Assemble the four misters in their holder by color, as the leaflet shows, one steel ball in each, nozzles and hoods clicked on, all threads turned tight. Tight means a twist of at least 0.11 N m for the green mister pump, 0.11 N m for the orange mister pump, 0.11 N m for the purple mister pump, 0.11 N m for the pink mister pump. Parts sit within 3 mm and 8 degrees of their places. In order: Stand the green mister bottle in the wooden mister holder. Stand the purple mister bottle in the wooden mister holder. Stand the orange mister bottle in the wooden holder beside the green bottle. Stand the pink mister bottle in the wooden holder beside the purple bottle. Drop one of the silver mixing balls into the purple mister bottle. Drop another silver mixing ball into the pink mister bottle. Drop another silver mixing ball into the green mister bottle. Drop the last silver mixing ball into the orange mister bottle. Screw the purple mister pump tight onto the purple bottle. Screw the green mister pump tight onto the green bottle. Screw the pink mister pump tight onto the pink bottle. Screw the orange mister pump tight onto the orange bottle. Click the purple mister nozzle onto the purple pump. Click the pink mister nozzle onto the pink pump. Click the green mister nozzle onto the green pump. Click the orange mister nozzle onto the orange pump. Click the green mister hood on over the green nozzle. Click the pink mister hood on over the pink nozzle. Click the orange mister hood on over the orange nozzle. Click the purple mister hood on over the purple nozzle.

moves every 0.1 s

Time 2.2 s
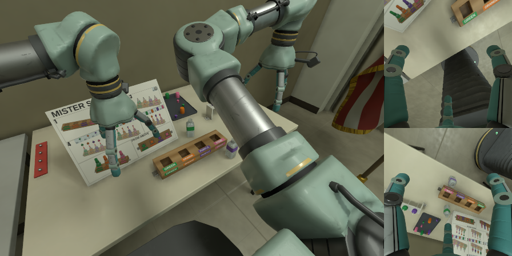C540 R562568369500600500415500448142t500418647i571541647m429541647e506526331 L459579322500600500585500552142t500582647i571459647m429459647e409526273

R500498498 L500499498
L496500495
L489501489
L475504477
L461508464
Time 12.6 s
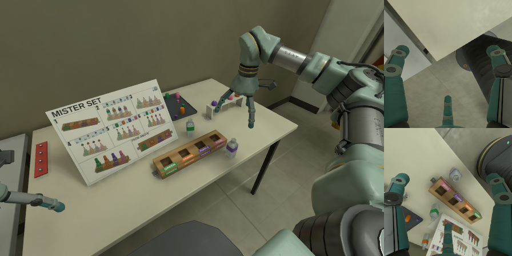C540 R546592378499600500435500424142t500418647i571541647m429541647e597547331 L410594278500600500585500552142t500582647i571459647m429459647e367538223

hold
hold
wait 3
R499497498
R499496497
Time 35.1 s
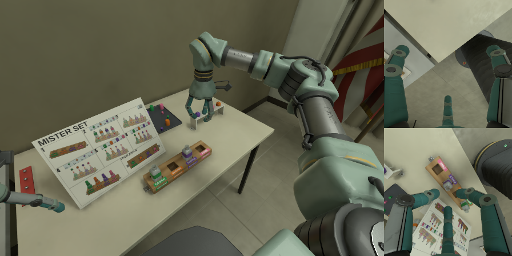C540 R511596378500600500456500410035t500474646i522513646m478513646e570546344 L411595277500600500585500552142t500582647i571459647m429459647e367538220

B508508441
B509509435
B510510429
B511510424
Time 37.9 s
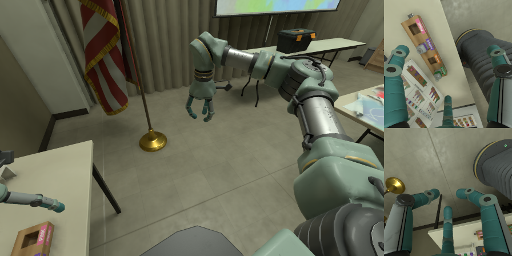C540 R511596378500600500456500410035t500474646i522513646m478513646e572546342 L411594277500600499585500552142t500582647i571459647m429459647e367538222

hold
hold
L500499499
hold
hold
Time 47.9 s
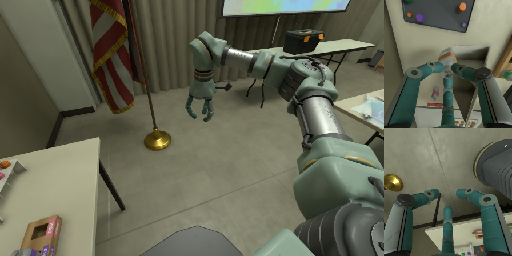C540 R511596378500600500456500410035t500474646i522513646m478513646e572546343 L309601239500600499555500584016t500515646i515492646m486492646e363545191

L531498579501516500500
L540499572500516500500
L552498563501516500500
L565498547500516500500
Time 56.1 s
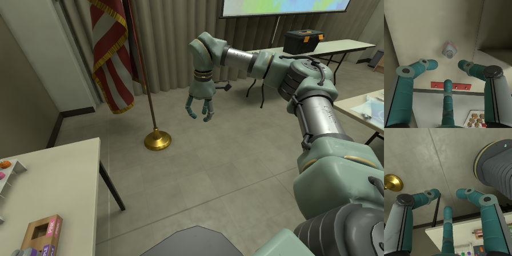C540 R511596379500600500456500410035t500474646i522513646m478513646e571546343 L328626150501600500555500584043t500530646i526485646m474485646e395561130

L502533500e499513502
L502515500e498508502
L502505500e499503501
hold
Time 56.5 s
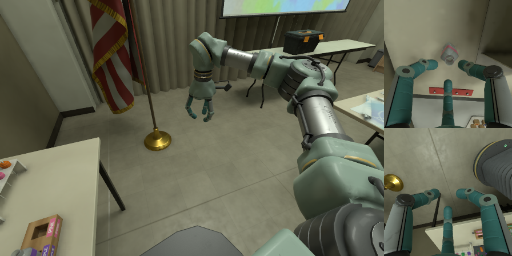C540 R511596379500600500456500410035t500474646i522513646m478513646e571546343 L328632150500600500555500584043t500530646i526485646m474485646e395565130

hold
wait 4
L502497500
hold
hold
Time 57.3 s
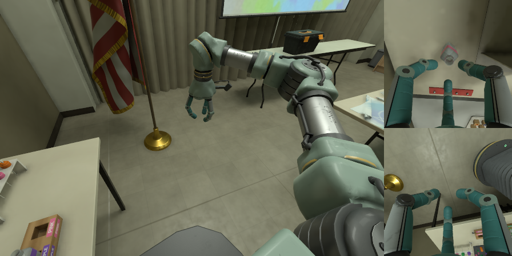C540 R511596379500600500456500410035t500474646i522513646m478513646e571546343 L328632150500600500555500584043t500530646i526485646m474485646e395565130

hold
L502508503t500497500i497502500m503502500
L503518505t500496500i496502500m504502500
L503526505t500496500i496502500m504502500
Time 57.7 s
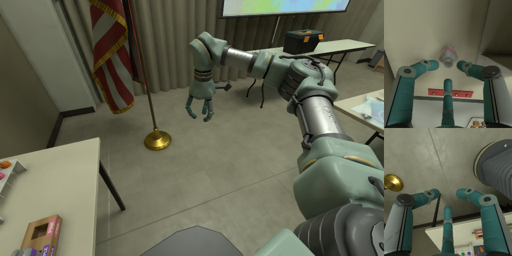C540 R511596379500600500456500410035t500474646i522513646m478513646e571546343 L328635151500600500555500584037t500526646i523487646m477487646e395566130

L502526503i497502499m503501499
L501518501t500495499i493504498m507504498e497509504
L501509500t500499500i498501500m502501500
L501502500500500500500t500496498i495503498m505503498
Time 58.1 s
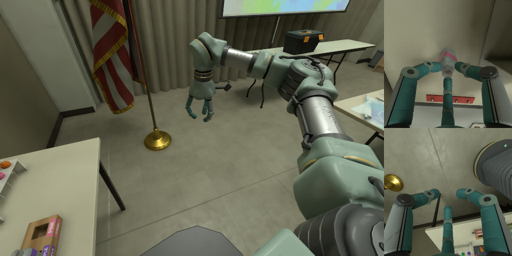C540 R511596379500600500456500410035t500474646i522513646m478513646e571546343 L328642152500600500555500584028t500523646i519489645m482489645e394569131

Lt500502501i503499501m497499501
Lt500502501
Lm496498502
Lt500493500i494503501m506503501
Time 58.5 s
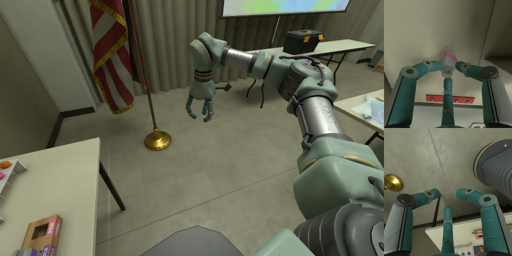C540 R511596379500600500456500410035t500474646i522513646m478513646e571546343 L328642152501600500555500584032t500524646i521488646m479488646e394569131

Lt500498500i498501500m502501500
Lt500495498i493504497m507504497
Lt500496500i495502500m505503500
Lt500497501i497501501m503502501
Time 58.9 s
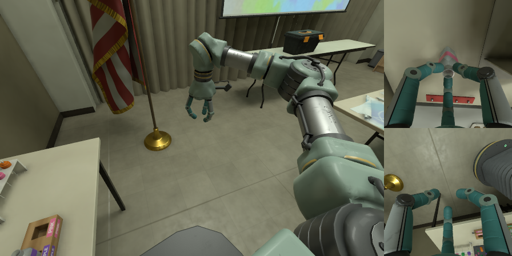C540 R511596379500600500456500410035t500474646i522513646m478513646e571546343 L328642152501600500555500584019t500518646i515491646m485492646e394569131

Lt500502501i502499501m498499501
Lt500499498i497502497m503502497
Lt500495497i492505495m508505495
Lt500492496i489506494m511506494
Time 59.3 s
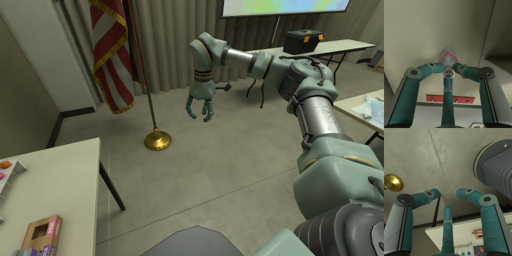C540 R511596379500600500456500410035t500474646i522513646m478513646e571546343 L328642152501600500555500584017t500518645i514492645m486492645e394569131

hold
L501496500i491504496
L502493500
L502489499
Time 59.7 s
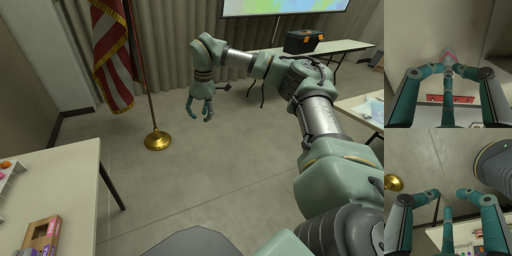C540 R511596379500600500456500410035t500474646i522513646m478513646e571546343 L328641152500600500555500584016t500517645i514492645m487492645e394569131

L502487499
L501489499
L501492500
hold
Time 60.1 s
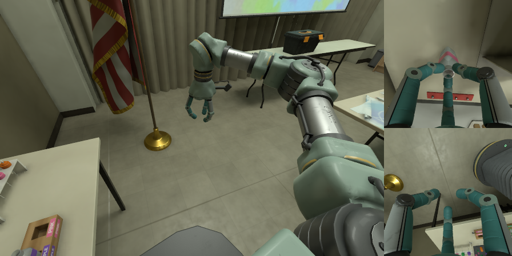C540 R511596379500600500456500410035t500474646i522513646m478513646e571546343 L328638152501600500555500584016t500517645i514492645m487492645e394567131

hold
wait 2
R502494499e498497501 L501493499e499497501
R502486499e498489501 L501485499e499489501
R502475500e498479501 L501475500e499479501
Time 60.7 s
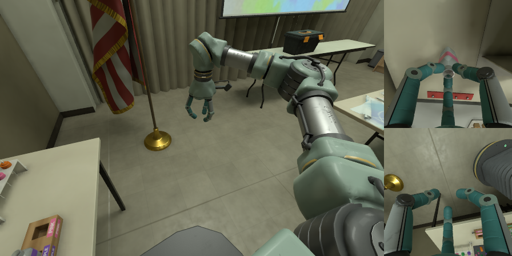C540 R511596378500600500456500410035t500474646i522513646m478513646e571546343 L328638152501600500555500584016t500517645i514492645m487492645e394567131

R501468500e498470500 L502467500e499470501
R501464500e498466500 L502463500e499466500
R501466499e498468500 L502465499e499468500
R502471499e498473500 L501470500e499472501
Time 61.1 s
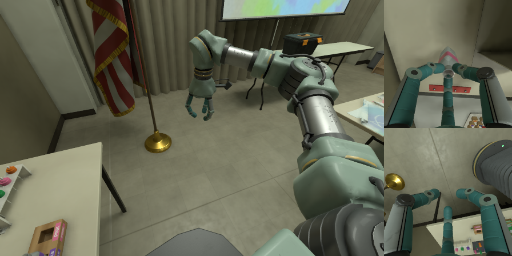C540 R511594379500600500456500410035t500474646i522513646m478513646e571545343 L328636152501600500555500584016t500517645i514492645m487492645e395566130

R502477499e498478501 L501477500e498477502
R502486500e499484501 L501485500e498483502
hold
hold
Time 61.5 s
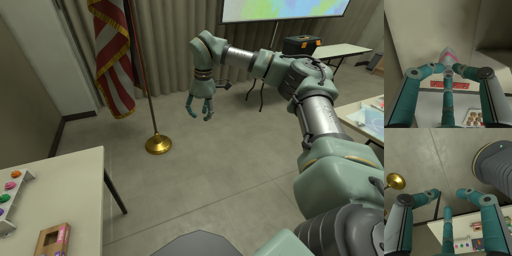C540 R511595379500600500456500410035t500474646i522513646m478513646e571546343 L328638152501600500555500584016t500517645i514492645m487492645e394567131

hold
hold
hold
hold
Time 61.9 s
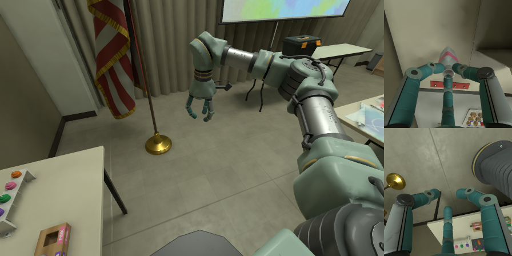C540 R511596379500600500456500410035t500474646i522513646m478513646e572546343 L328638152501600500555500584016t500517645i514492645m487492645e394567131

L501488500
L501476500500501500500
L501454500500504500500
L502436500500507500500e501475497
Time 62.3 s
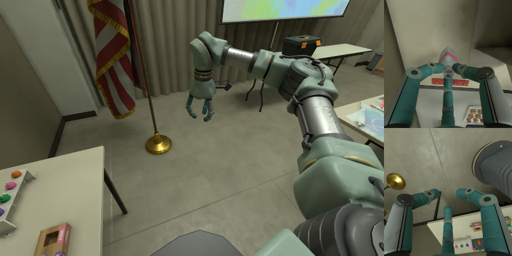C540 R511596379500600500456500410035t500474646i522513646m478513646e572546343 L328630152501600500557500582016t500517645i514492645m487492645e395564130

L502422500500509500500e500471498
Re498500501 L502415500500510500500e498467501
L502412500500511500500e494463505
R501499499 L502413503500511500500e493458508
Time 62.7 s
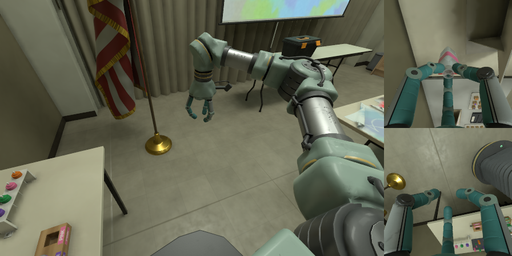C540 R511596379500600500456500410035t500474646i522513646m478513646e571547343 L328604152500600500566500576016t500517645i514492645m487492645e395555129

L506418515500511500500e495453510
L511428530500510500500e496451512
L518450551500511500500i491505495m508505495e493466513
L524474568500511500500e489487513
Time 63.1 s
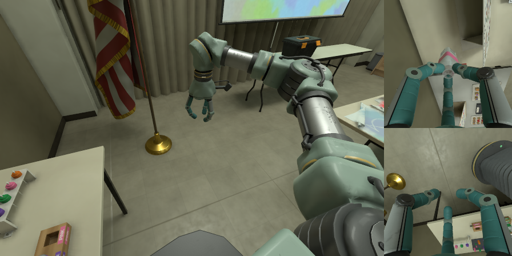C540 R511596378500600500456500410035t500474646i522513646m478513646e571546343 L332582162500600500574500567016t500517645i514492645m487493645e394540132

L527496578500511500500e481507516
L528508580500510500500
L528512580500510500500
L529514580501510500500
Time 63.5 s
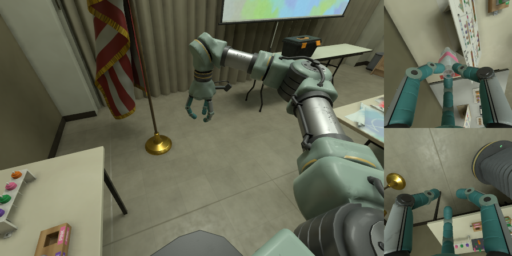C540 R511596378500600500456500410035t500474646i522513646m478513646e571547343 L340584188500600499581501558016t500517645i514492645m486493645e388543137

L529514580501511499500
L529514580501511499500
L529514580500511500500
L529515581501510500500
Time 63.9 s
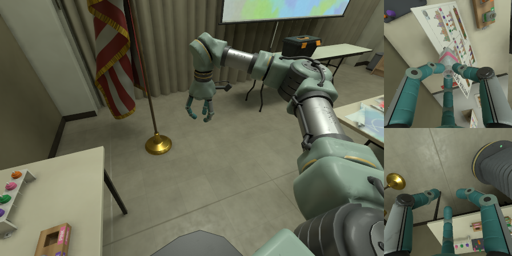C540 R511596378500600500456500410035t500474646i522513646m478513646e572547343 L349589214500600499588500547016t500517645i514492645m486493645e377550150

L529515581501510500500e464535568
L529515580501510500500e469528572
L529514580500510500500e474516574
L529513580500511500500e480507574
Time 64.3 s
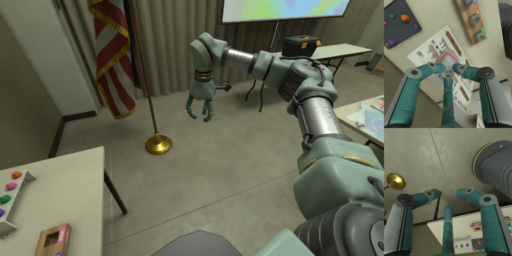C540 R511596378500600500456500410035t500474646i522513646m478513646e572546343 L358595240501600499593500537016t500517645i514492645m486493645e367559172

L529513580500511500500e485503576
L529512580501511500500e490500577
L528514580501510500500e496504580
L528515580501510501500
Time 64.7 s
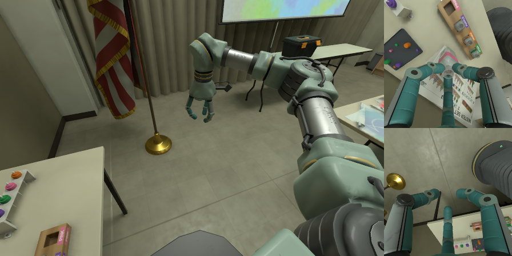C540 R511597378500600500456500410035t500474646i522513646m478513646e572547343 L367600267501600499597500526016t500517645i514492645m486493645e362560196

L528519578501511500500
L527527575501511500500
L523542563501511500500
L518556550501510500500
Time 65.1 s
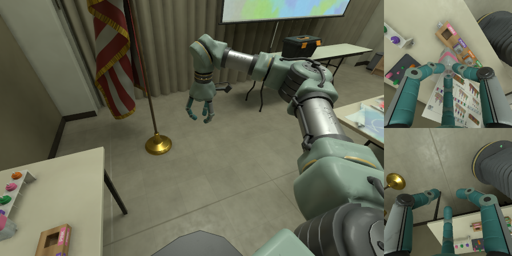C540 R511597378500600500456500410035t500474646i522513646m478513646e572547342 L375611290501600499599500514016t500517645i514492645m486493645e365565220

L511567530501510501500e514543529
L506571514501509500500
L502570503501509500500
L500565499501508500500
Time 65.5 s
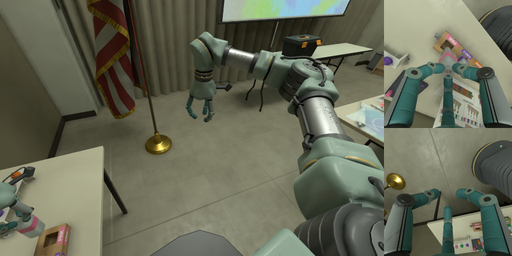C540 R511596378500600500456500410035t500474646i522513646m478513646e572546342 L377632296500600499600500504016t500517645i514492645m486493645e369577226

L500554499501507500500
L501541499
L501524499500503500500
hold
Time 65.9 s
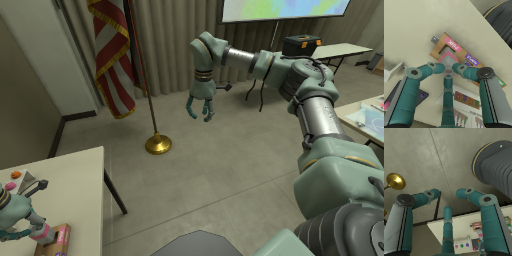C540 R511596378500600500456500410035t500474646i522513646m478513646e572546342 L377646296501600499600499498016t500517645i514492645m486493645e371585226

hold
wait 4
L499499498t500493497m508504496
hold
hold
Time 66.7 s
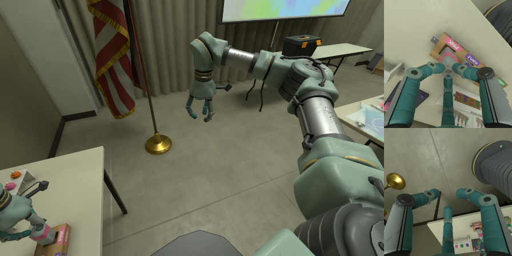C540 R511596378500600500456500410035t500474646i522513646m478513646e572546342 L377646296500600499600500498016t500517645i514492645m487493645e371586226

hold
hold
L499504499500496500500
L499511500500492500500
L499520500500492500500
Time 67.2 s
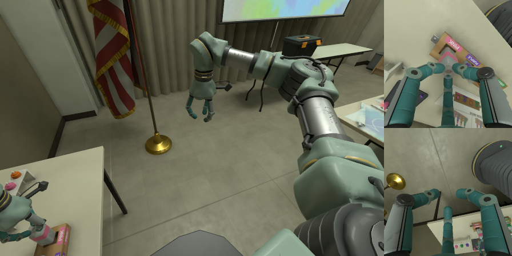C540 R511596378500600500456500410035t500474646i522513646m478513646e572546342 L376648296500600499600500501016t500517645i514492645m487493645e372587226

L500525500e506512504
L501524500e506511504
L501519499e505509503
Le504507503
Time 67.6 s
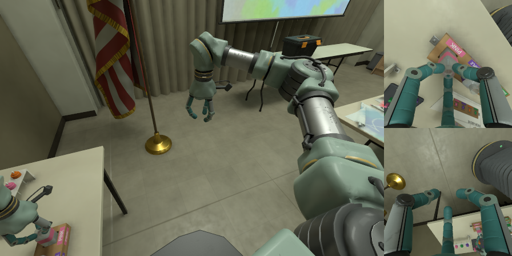C540 R511596378500600500456500410035t500474646i522513646m478513646e572546342 L376656296501600499600499506016t500517645i514492645m487493645e373590226

L500504498501500501500
L500500499
hold
hold
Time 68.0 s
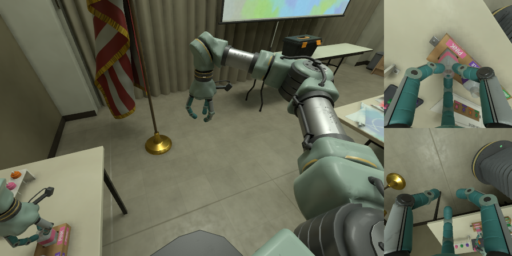C540 R511596378500600500456500410035t500474646i522513646m478513646e572546342 L376657296500600500600500506016t500517645i514492645m487492645e373591226

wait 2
Lt500496499i496503498m504502499
Lt500501500i499500500m501500500
Lt500502500i501499500m499499500
Lt500503500i502499500m498499500
Lt500503500i503498500m497498500
Lt500503500i503498500m497498500
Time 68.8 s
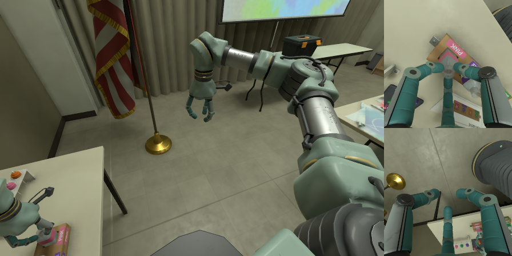C540 R511596378500600500456500410035t500474646i522513646m478513646e572546342 L376657296500600500600500506022t500521645i516491645m484491645e373591226

Lt500503500i504497500m496498500
Lt500503501i504497501m496498501
Lt500503501i504498501m496498501
Lm497498501
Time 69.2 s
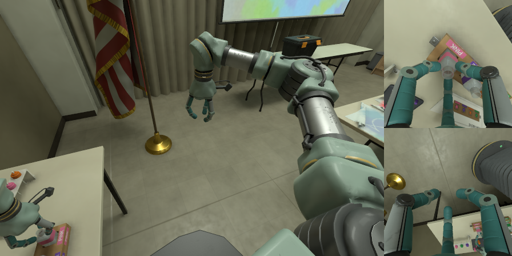C540 R511596378500600500456500410035t500474646i522513646m478513646e572546342 L376657296500600500600500506032t500525646i521488646m479488646e373591226

L500495499i502499501
L500490499
L500478499
L500463499
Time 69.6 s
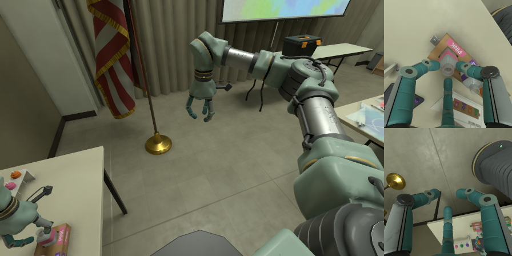C540 R511596378500600500456500410035t500474646i522513646m478513646e572546342 L376653296500600500600500506035t500525646i522487647m478487646e373590226

L501451499
L501445499
L501450498t500501500
L500460498
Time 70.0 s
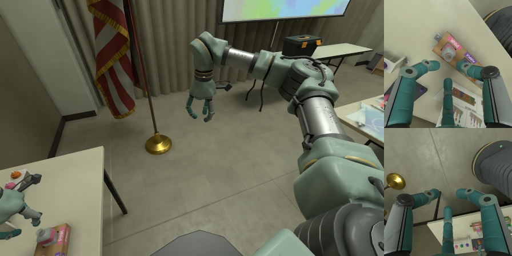C540 R511596378500600500456500410035t500474646i522513646m478513646e572546342 L376637296500600500600500506035t500526646i522487647m478487646e370581226

L500475498
L500487499
hold
hold
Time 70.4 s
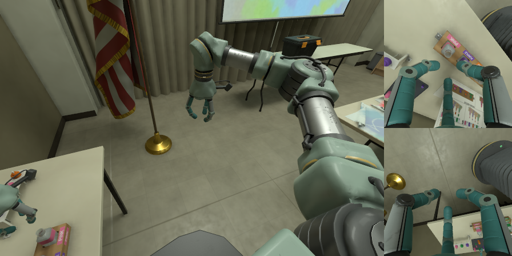C540 R511596378500600500456500410035t500474646i522513646m478513646e572546342 L376633296500600500600500506035t500526646i522487647m478487646e369577226

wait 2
R500503499e496505501 L501503499e502507504
R500512499e496513501 L501511499e502515504
R500522499e496523501 L501522499e502524504
R501531499e497530501 L500531499e502530503
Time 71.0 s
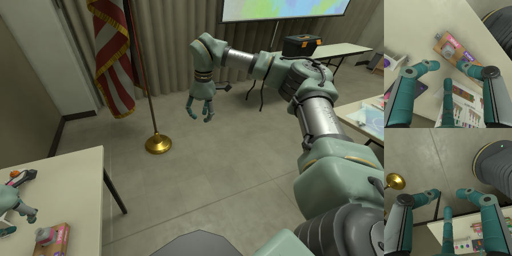C540 R511597378500600500456500410035t500474646i522513646m478513646e572547342 L376633297500600500600500505035t500526646i522487647m478487646e369578226

R501531499e497531501 L500532499e502531503
R501528498e497529501 L500529499e501529503
R500525498e497527501 L500525499e501527503
R500521498e496525501 L500521498e500525503
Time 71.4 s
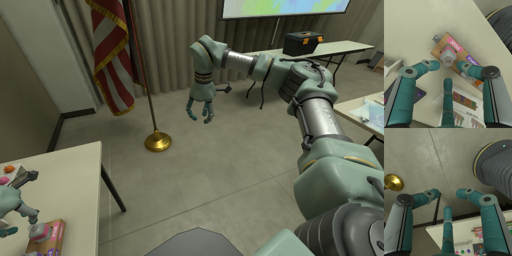C540 R511598378500600500456500410035t500474646i522513646m478513646e572547342 L376635297500600500600500505035t500526646i522487647m478487646e369578226

R500514499e495519501 L500514498e500519504
hold
hold
hold
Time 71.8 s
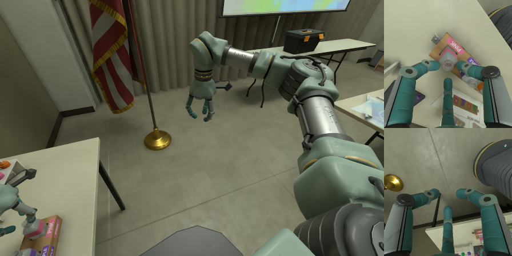C540 R511596378500600500456500410035t500474646i522513646m478513646e572546342 L376632296500600500600500505035t500526646i522487647m478487646e369577226

hold
R501499498
hold
L501497499
L501490499
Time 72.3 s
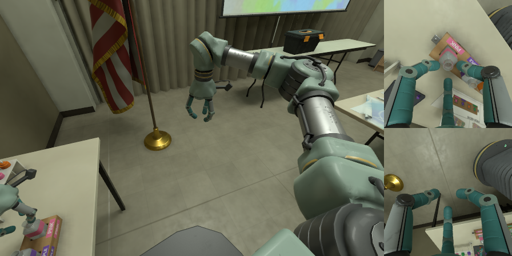C540 R511596378500600500456500410035t500474646i522513646m478513646e572546342 L376633296500600500600500505035t500526646i522487647m478487646e369577226

L501479499
L500464499
L500455499
L500456499
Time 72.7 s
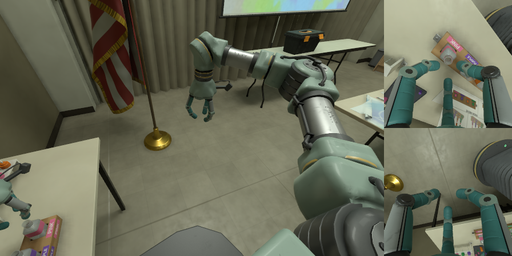C540 R511596378500600500456500410035t500474646i522513646m478513646e572546342 L376624296500600500600500505035t500526646i522487647m478487646e368572227

L501466499
L501481499
hold
hold
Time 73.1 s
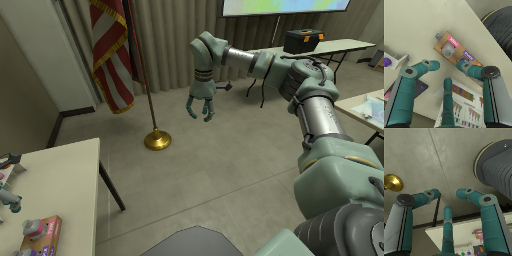C540 R511596378500600500456500410035t500474646i522513646m478513646e572546342 L376615297500600500600500505035t500526646i522487647m478487646e367566227

hold
Lt500501501i501499501m498499501
Lt500511503i510494503m490494503
Lt500530505i526485505m473485505
Lt500545501i540477501m460477501
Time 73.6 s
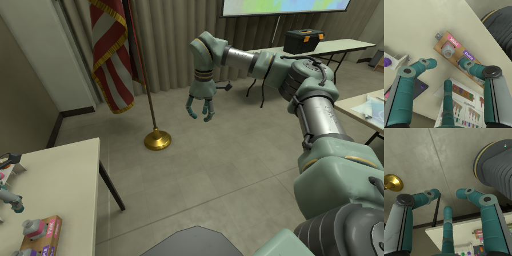C540 R511596378500600500456500410035t500474646i522513646m478513646e572546342 L376615297500600500600500505060t500539650i533481650m468481650e367566227

Lt500542497i538478497m462478497
Lt500527495i525486495
Lm488493496
Li504498498
